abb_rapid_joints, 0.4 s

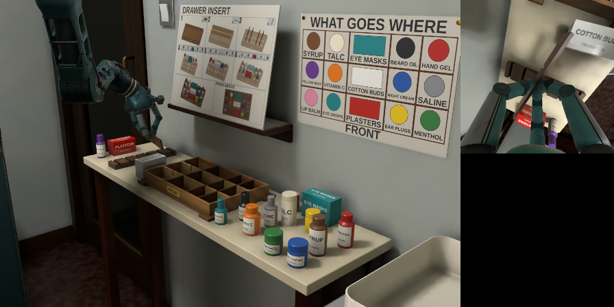R joints -64 13 82 -48 -70 -112, 365 349 918, 23 3 -97, -97 -5 -23, 0, tips 0 -13 152, 6 3 151, -6 3 152. Torso joints 826. Base. Camera -54 -1131 1335, 41 86 -31, 90 -44 -1
MoveAbsJ [-64.2,13.2,82.2,-47.9,-70.1,-111.9], vmax, fine, tool0;
g_MoveTo 0.4;
Set_thumb [0.0,-12.5,151.9];
Set_index [5.6,3.2,151.4];
Set_middle [-5.6,3.2,151.5];
Set_torso [825.7];
Set_base [0.0,0.0,0.0];

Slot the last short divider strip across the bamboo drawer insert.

MoveAbsJ [-59.2,11.4,87.9,-47.4,-81.6,-106.5], vmax, fine, tool0;
g_MoveTo 16.9;
Set_thumb [0.0,7.5,140.3];
Set_index [-18.5,-10.3,132.2];
Set_middle [18.6,-11.3,131.9];
Set_base [-0.1,0.0,0.0];
